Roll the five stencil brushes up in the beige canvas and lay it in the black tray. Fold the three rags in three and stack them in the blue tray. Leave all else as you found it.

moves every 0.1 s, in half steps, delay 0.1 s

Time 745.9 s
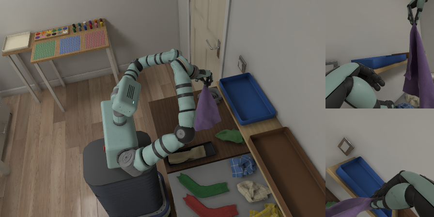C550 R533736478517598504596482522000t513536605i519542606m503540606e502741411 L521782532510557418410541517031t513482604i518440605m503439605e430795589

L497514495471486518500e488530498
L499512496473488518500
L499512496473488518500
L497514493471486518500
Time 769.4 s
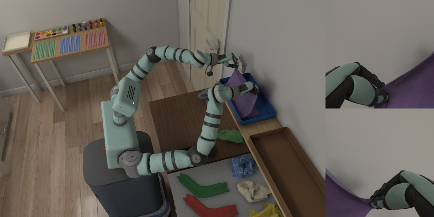C550 R585734458560577522575436517000t513537605i519542606m503540606e515768399 L574737508564576506425564483000t512465604i518460605m503462605e468737542

R531522507 L531522509501500496500
R527522506502500498500e501510506 L529522508
R525522506503500496500e503508507 L525522508
R521522505e503510508 L521522505500500498500
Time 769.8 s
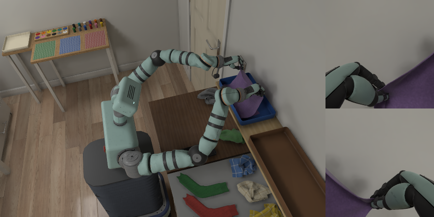C550 R594740460562575523574434517000t513537605i519542606m503540606e515770401 L583743510566575506426566483000t512465604i518460605m503462605e473743539

R520522505e501510508 L520522505
R518524505500500498500 L518524505500500498500
R515524506 L516524504
R514522504500500498500 L512522504500500498500
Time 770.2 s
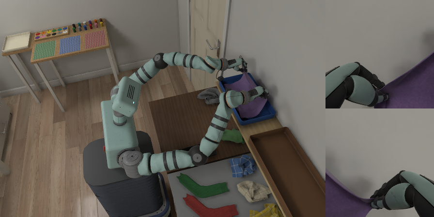C550 R599746461563574523573433517000t513537605i519542606m503540606e516773402 L588749511566574506427566483000t512465604i518460605m503462605e476747538

R506512503 L506514503
hold
hold
hold
